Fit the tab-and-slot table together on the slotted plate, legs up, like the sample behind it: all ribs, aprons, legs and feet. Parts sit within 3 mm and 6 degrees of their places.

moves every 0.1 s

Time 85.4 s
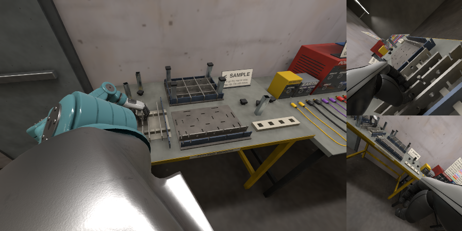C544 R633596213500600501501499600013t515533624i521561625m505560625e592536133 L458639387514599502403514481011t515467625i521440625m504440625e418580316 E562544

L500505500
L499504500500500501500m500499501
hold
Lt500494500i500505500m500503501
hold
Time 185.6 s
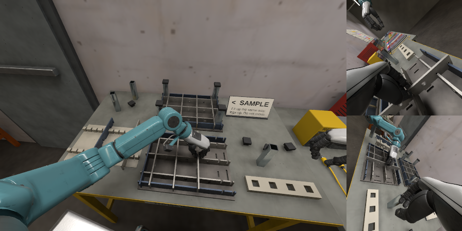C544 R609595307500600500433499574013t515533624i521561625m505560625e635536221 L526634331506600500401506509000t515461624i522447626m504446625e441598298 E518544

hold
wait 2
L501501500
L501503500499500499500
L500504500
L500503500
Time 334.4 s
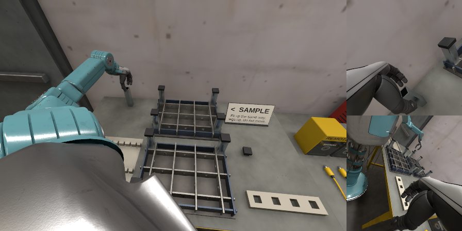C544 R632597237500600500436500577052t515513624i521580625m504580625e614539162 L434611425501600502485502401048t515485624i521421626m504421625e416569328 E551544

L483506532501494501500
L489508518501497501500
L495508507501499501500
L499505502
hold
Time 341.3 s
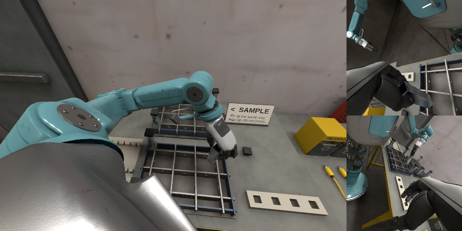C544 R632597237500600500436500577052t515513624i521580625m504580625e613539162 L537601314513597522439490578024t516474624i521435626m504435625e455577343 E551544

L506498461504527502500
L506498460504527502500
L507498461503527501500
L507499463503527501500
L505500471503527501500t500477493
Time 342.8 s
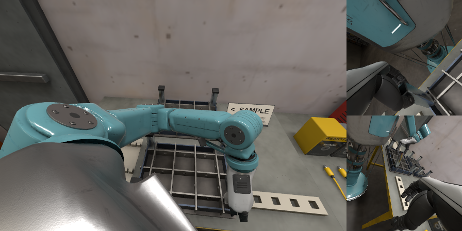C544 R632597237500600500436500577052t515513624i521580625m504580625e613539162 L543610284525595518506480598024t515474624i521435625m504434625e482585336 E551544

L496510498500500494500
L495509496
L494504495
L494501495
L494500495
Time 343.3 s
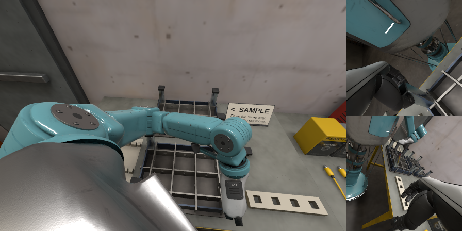C544 R632597237500600500436500577052t515513624i521580625m504580625e613539162 L541613282530594518505480598024t515474624i521435625m504434625e477587335 E551544

L499499499497500503500
L505498504494500507500
L511498509491500511500t503476493i500516495
L514499511490500513500
L516502513489500513500
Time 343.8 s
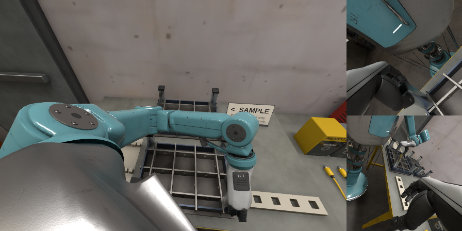C544 R632597237500600500436500577052t515513624i521580625m504580625e613539162 L543613284519598509506490599024t514474624i521435626m504434625e481586335 E551544

L515505513490500512500
L511510509494500507500
L506514504
L502515502500500500500
L500513501
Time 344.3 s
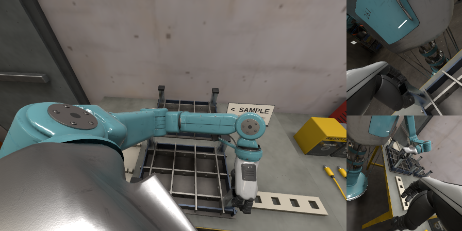C544 R633597237500600500436500577052t515513624i521580625m504580625e614539162 L548619288505600497507503600024t515474624i522435626m504434625e485587333 E551544

L500510500
L500506500
L500502500
L500500500
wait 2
L500501500t502488497i499508497m500504498
Lt501500500i500501500m500501500
Lt500501500i500499500m500499500
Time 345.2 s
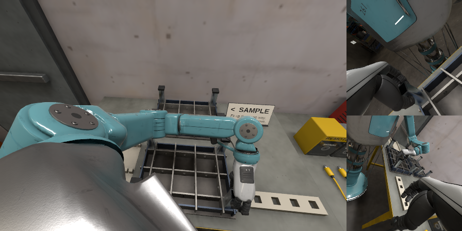C544 R633597237500600500436500577052t515513624i521580625m504580625e614539162 L548623288505600497507503600027t515476625i522434626m504434625e484588332 E551544

Lt500501500i500498500m500498500
Lt500501500i500498500m500497500
Lt500502500i500497500m500497500
Lt500508500i500491500m500492500
Li500490500m500492500
Lt500505500i499493500
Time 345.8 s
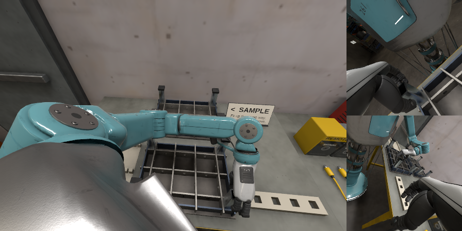C544 R633597237500600500436500577052t515513624i521580625m504580625e614539162 L548623288505600497507503600044t515484625i522424626m504424625e484588332 E551544

hold
hold
Lt501500500
L500497500
L500490500
L503480502
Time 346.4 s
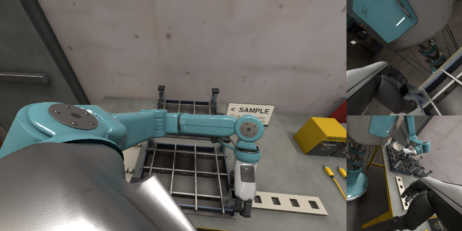C544 R633597237500600500436500577052t515513624i521580625m504580625e614539162 L548620288505600497507503600046t515484625i521423626m504423625e484587333 E551544

L509468506
L514468509500494500500t500503500i500496500m500496500
L515478510500483501500
L514489510500474501500t500503500
L514495510500469501500
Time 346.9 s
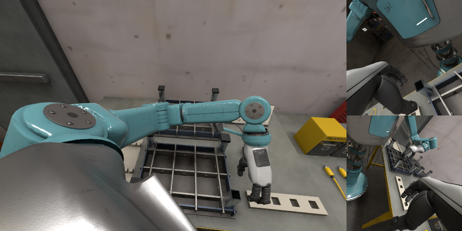C544 R633597237500600500436500577052t515513624i521580625m504580625e614539162 L555609293505600499481502598052t515487625i521419626m504419625e487583335 E551544

L516498510499468500500
L519500512500467500500
L520502514500467500500
L521503515500467500500
L521503516500468500500
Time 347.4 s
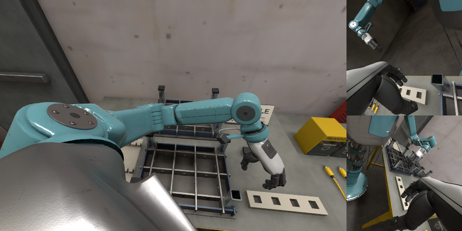C544 R633597237500600500436500577052t515513624i521580625m504580625e614539162 L565609300504600501429502570053t515487625i521419626m504419625e483585336 E551544

L521503516500468500500e502508494
L520503517500467500500
L519503518500467500500
L518502519500467500500
L516503520500467501500
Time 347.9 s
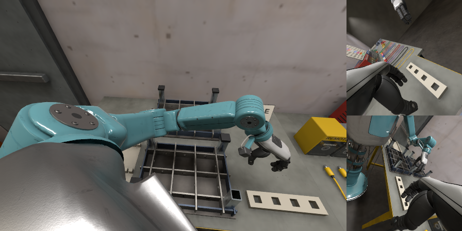C544 R632596237500600500436500577052t515513624i521580625m504580625e614539162 L574610310502600502402502519053t515487625i521419626m504419625e485588332 E551544

L515503521500467500500
L514504522500468500500
L512503522500468500500
L511503523500467500500
L510503525500467500500
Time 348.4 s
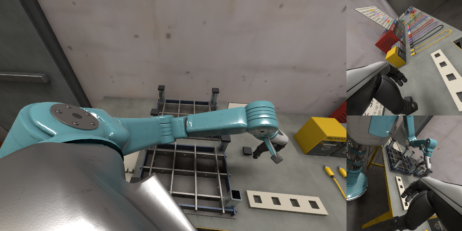C544 R632596237500600500436500577052t515513624i521580625m504580625e613539162 L581612322501600502408501461053t515487625i521419626m504419625e491590327 E551544

L509503525500467500500
L508503525500467500500
L507504524500467500500
L507506522500468500500
L506507519500468501500
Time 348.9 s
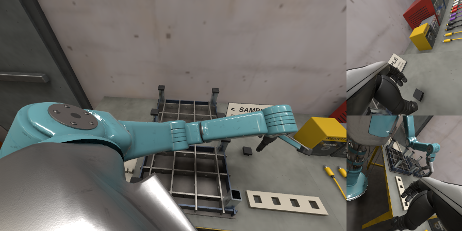C544 R632596237500600500436500577052t515513624i521580625m504580625e613539162 L584614334500600501445501416053t515487625i521419626m504419625e500590321 E551544

L505508517500468501500
L504510515500469500500
L504518515500476500500
L505529517500488500500
L505537515e501500498
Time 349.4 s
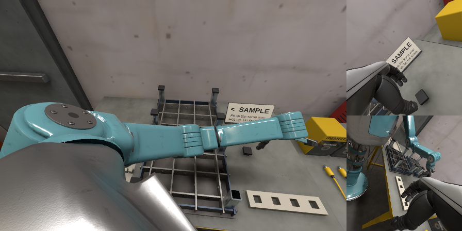C544 R632597237500600500436500577052t515513624i521580625m504580625e613539162 L587624343499600500482500402053t515487625i521419626m504419625e510588314 E551544

L502539510
L500534504
L500526500
L501515500
hold
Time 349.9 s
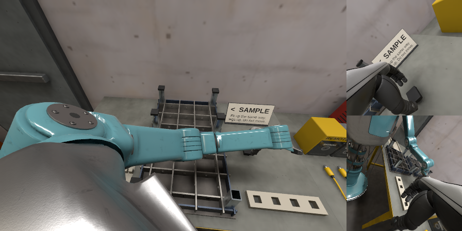C544 R632597237500600500436500577052t515513624i521580625m504580625e613539162 L587638345499600500482500402053t515487625i521419626m504419625e509589312 E551544

hold
hold
L499503500500499500500
L499508500
L499514501500499499500
L500518501500499499500
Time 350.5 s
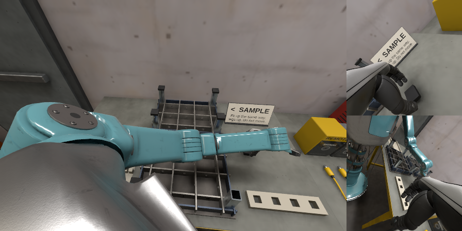C544 R632597237500600500436500577052t515513624i521580625m504580625e613539162 L587641345500600500483500401053t515487625i521419626m504419625e509590312 E551544

L500516500
L500511500
hold
hold
L500500500
Lt500493500i500505500m500506500
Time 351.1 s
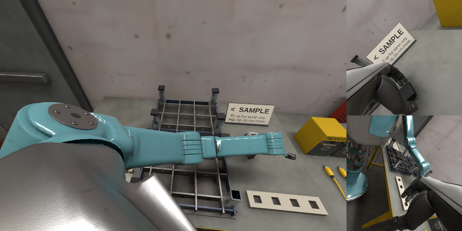C544 R632597237500600500436500577052t515513624i521580625m504580625e614539162 L587646345500600500483500401053t515487625i521419626m504419625e510591310 E551544

Lt500488500i500511500m500512500
Lt500488500i500513500m500512500
Lt500489500i500513500m500513500
Lt500499500i500504500m500501500
Lt500492498i500506498m500502498
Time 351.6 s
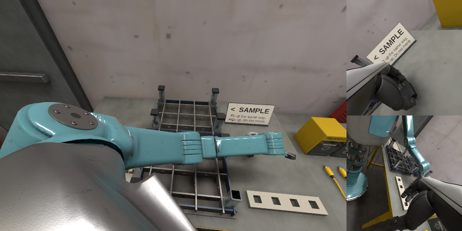C544 R632597237500600500436500577052t515513624i521580625m504580625e614539162 L587646345500600500483500401032t515478625i521431627m504431627e510591310 E551544

Lt501482495i500510496m501504497
Lt502475492i499515495m501508497
hold
Lt502476493i499516495m500509497
hold
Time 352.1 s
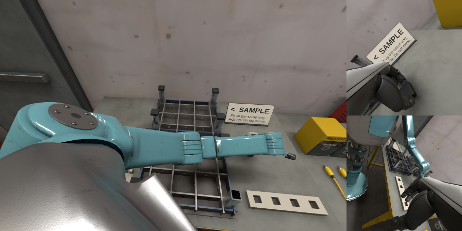C544 R632597237500600500436500577052t515513624i521580625m504580625e613539162 L587646345500600500483500401030t515476624i521431625m504431625e510591310 E551544

hold
hold
L500494500
L500488498
L500481493500502500500
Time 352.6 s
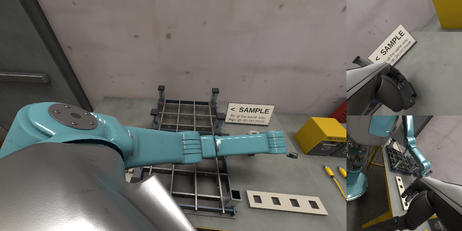C544 R632597237500600500436500577052t515513624i521580625m504580625e613539162 L587642344500600500483500401030t515477624i521432625m504431625e509591311 E551544

L501477487500506500500
L501481484500515499500
L500487482500523498500e479509513
L499490478499527497500e476509515
L500490474499528497500
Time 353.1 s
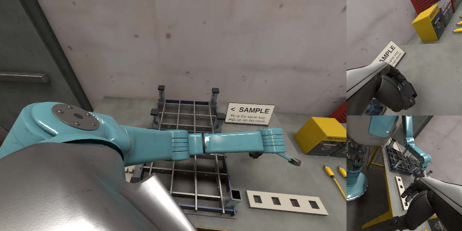C544 R632596237500600500436500577052t515513624i521580625m504580625e614539162 L587634335504600499451501413030t515477624i521432625m504431625e501594315 E551544

L501489472499529497500
L501489471499529497500
L501489472499528497500
L501489473499528498500
L500489474499528498500
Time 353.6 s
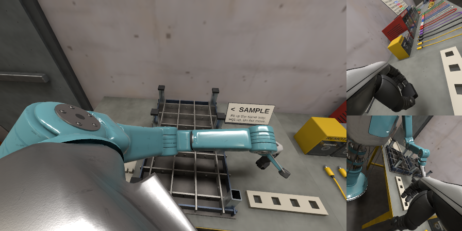C544 R632596237500600500436500577052t515513624i521580625m504580625e614539162 L588628320507600496414504449030t515477624i521432625m504431625e493596320 E551544

L498489474499528497500
L496489476499528497500
L494489478499528497500e491490516
L492489479499529497500
L490488480499529497500
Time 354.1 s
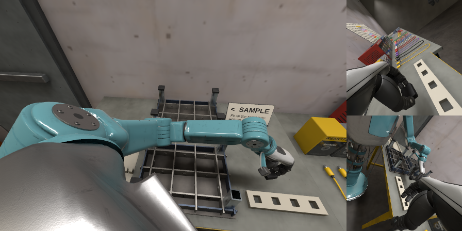C544 R632597237500600500436500577052t515513624i521580625m504580625e613539162 L585623308509599491400509497030t515477624i521432625m504431625e488592327 E551544

L489489482498528498500
L488489484497528500500
L486489485497528501500
L483488486497528501500
L481488488496528501500
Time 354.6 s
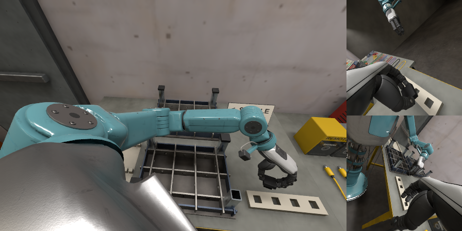C544 R632597237500600500436500577052t515513624i521580625m504580625e613539162 L579617299504599485409510541030t515477624i521432625m504431625e487586333 E551544

L480489489496529501500
L478489491497529501500
L476489491497528501500
L475489492497528501500
L474489492497529501500
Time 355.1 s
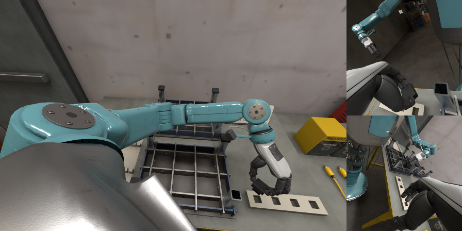C544 R632597237500600500436500577052t515513624i521580625m504580625e614539162 L565611293494598479445514583030t515477624i521432625m504431625e489583335 E551544

L474489493497529501500
L474489493497528502500
L474489492497528502500
L474489492497528501500
L479492494498525501500
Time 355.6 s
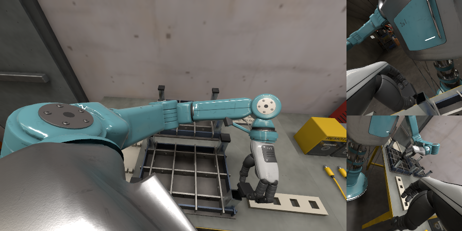C544 R632597237500600500436500577052t515513624i521580625m504580625e613539162 L551605289483597480492519598030t515477624i521432625m504431625e493580335 E551544

L485497496498520502500t503476493i500516496
L490503497499512502500
L494508498
L497507499
L499503500
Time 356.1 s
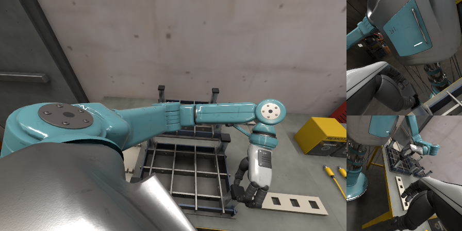C544 R632597237500600500436500577052t515513624i521580625m504580625e614539162 L547607288479596482506520598030t515477624i521432626m504431625e495581333 E551544

hold
hold
L502506501502500498500
L504511502503500497500
L504511503
L504506503
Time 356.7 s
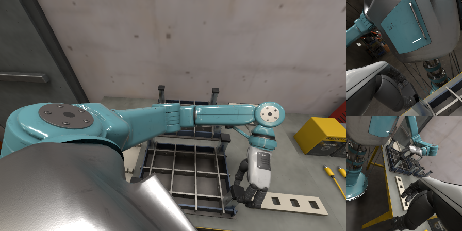C544 R633597237500600500436500577052t515513624i521580625m504580625e614539162 L549610289481597484506517598030t516477624i522432626m504431625e495581333 E551544

L505505505
L505505505502500498500
L502506503506499493500
L498507500510499488500
L495510498513499486500
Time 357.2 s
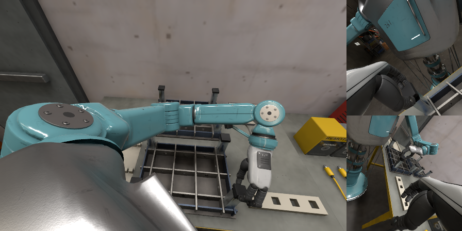C544 R633597237500600500436500577052t515513624i521580625m504580625e614539163 L550610289490599490508511599030t516477624i522432626m504431625e494581334 E551544

L494513497513500486500
L495516499509500491500
L497518501
L499519503
L500520504
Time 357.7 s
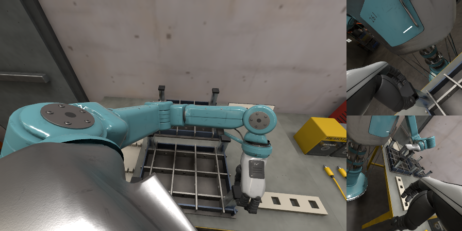C544 R633597238500600500436500577052t515513624i521580625m504580625e614539163 L548612288504600501508498600029t516476624i522432625m504431624e489582336 E551544

hold
hold
hold
L500504500
hold
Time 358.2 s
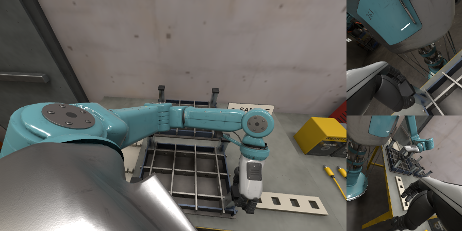C544 R633596237500600500436500577052t515513624i521580625m504580625e614539162 L548614288503600502508498600026t516475624i522434625m504434624e488583335 E551544

Lt501489497i499507498m500503499
Lt501500500i500500501m500501500
Lt500501500i500499500m500499500
Lt500501500i500498500m500498500
Lt500500499i500498499m500497500
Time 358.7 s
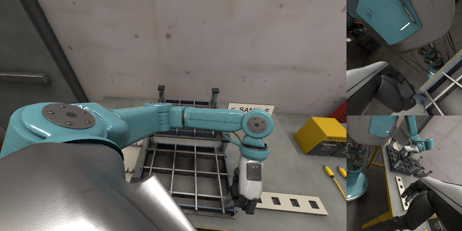C544 R632597237500600500436500577052t515513624i521580625m504580625e614539162 L548615288503600502508498600030t516478624i521433625m504433624e488583335 E551544

Lt500501500i500497500m500497500
Lt500507500i500489500m500490501
Lt499511500i500488500m500489501
Lt499508500i500492500m500492501
Lt499503500
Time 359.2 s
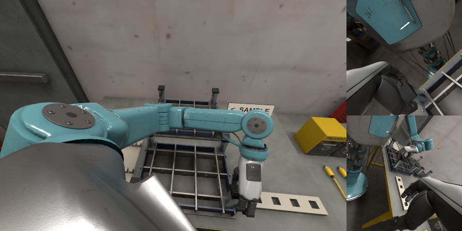C544 R632596237500600500436500577052t515513624i521580625m504580625e613539162 L548615288503600502508498600052t515488624i521420625m504421625e488583335 E551544

hold
Lm500499500
L500497500t500499500
L500492500
L500487500
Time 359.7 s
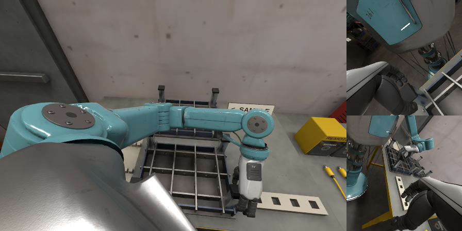C544 R632597237500600500436500577052t515513624i521580625m504580625e613539162 L548614288503600502508498600053t515488624i521420625m504420625e488582335 E551544

L500483500
L500482500t500499500
L500485500
L500490500
hold
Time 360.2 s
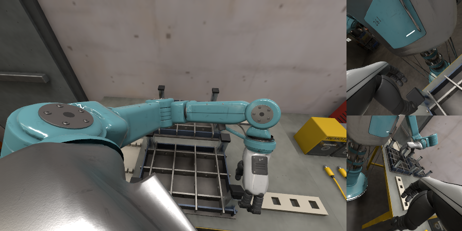C544 R632597237500600500436500577052t515513624i521580625m504580625e613539162 L548606288503600502508498600052t515487624i521420625m504420625e490579336 E551544

L500499500
hold
hold
L500500501498500500500
L500500502496500501500
L501501505492500502500
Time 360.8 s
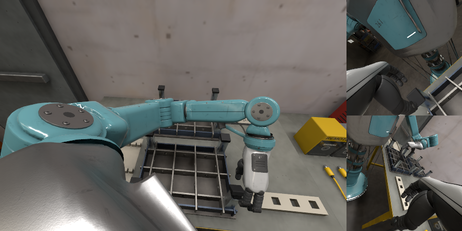C544 R632597237500600500436500577052t515513624i521580625m504580625e613539162 L548606289502600498508502600052t515487624i521420625m504420625e490580336 E551544

L501502507488500503500
L501503508485500503500
L501503508483500503500
L501503508483500503500
L501503508483501504500
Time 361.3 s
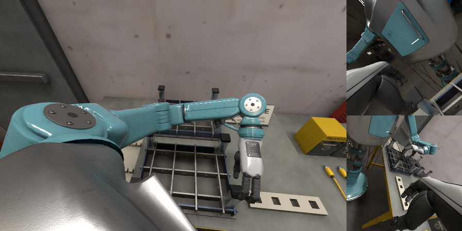C544 R632597237500600500436500577052t515513624i521580625m504580625e613539162 L548607292497595470507530595052t515487624i521420625m504420625e487583335 E551544

L501504508483501504500
L502504508483500504500
L501504509483500504500
L501504508484501503500
L501504506487501503500
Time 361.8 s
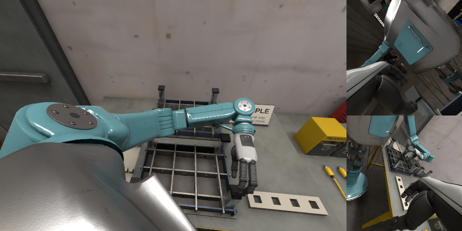C544 R632597237500600500436500577052t515513624i521580625m504580625e613539162 L548608295491581442506558581052t515487624i521420625m504420625e489587332 E551544

L501504503490500502500
L500507497495500501500e501502498
L498510493
L498511492
L498510493
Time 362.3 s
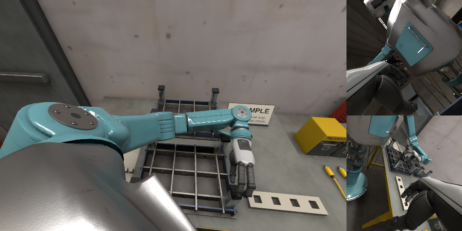C544 R632596237500600500436500577052t515513624i521580625m504580625e614539162 L548612293490577437505564577052t515487624i521420625m504420625e490588330 E551544

hold
L500502498
hold
Lt500494500i500506500m500505500
Lt500489500i500511500m500511500
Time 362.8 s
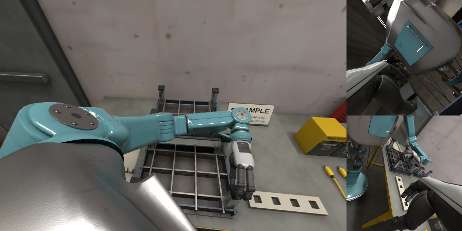C544 R632596237500600500436500577052t515513624i521580625m504580625e613539162 L548613292490577437505563577046t515484624i521423625m504422625e489589329 E551544

Lt500488500i500512500m500512500
Lt500490500i500512500m500512500
Lt500500501i500505500m500504500
Lt501493499i499504499m500501499
Lt502483496i499508497m500502498
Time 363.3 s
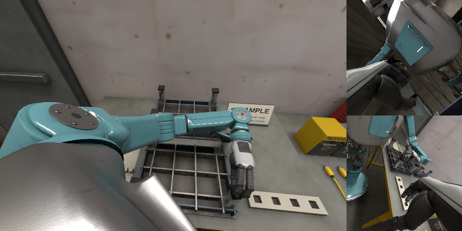C544 R632596237500600500436500577052t515513624i521580625m504580625e614539162 L548613292490577437505563577033t515479625i521432626m504431626e490589329 E551544

Lt502476493i499512496m500505498
Lt502478494i499513496m500506498
Lt502477493i499517495m500510497
hold
Lt501477493
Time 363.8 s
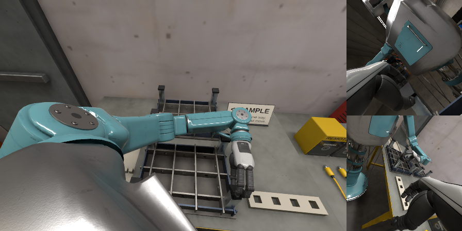C544 R632596237500600500436500577052t515513624i521580625m504580625e613539162 L548613292490577437505563577030t516476624i520431625m503431625e489589329 E551544

hold
hold
L499499500501499495500
L499497499503498491500
L499497499506499492500
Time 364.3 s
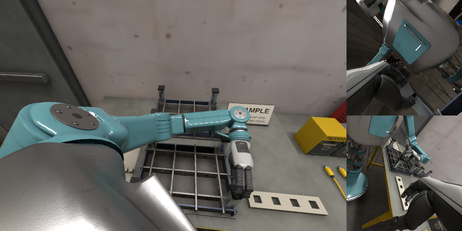C544 R632596237500600500436500577052t515513624i521580625m504580625e614539162 L548613291497580440509560579030t515477624i520431625m503431625e487590330 E551544

L500497499509500496500
L500496500510500498500
L500496500511500499500
L500497499512500499500
L500497499512500499500
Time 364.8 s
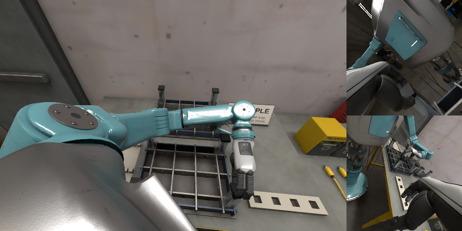C544 R632596237500600500436500577052t515513624i521580625m504580625e614539162 L548612292499590457511543590030t515476624i520431625m503431625e486587333 E551544

L500498498512500499500
L500498497512500499500
L500499496511500499500
L500499497511500499500
L500500497511500499500
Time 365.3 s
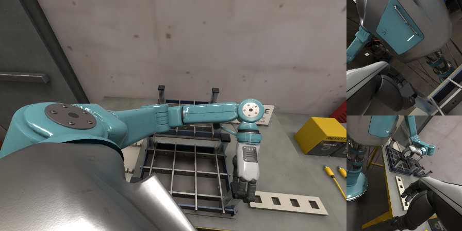C544 R632596237500600500436500577052t515513624i521580625m504580625e613539162 L548611291500597477511523597030t515476624i520431625m503431625e486584335 E551544

L499501496510500499500
L499501496509500499500t500477493
L500501497509500499500
L500502496508500499500
L500504496507500499500
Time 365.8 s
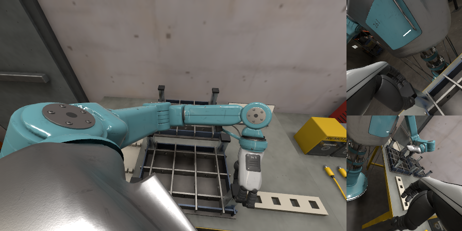C544 R632596237500600500436500577052t515513624i521580625m504580625e613539162 L548612290502600493511507599030t515477624i520431625m503431625e488582335 E551544

L500505496
L500506497502500500500
L500506498
L500505500
L500503500
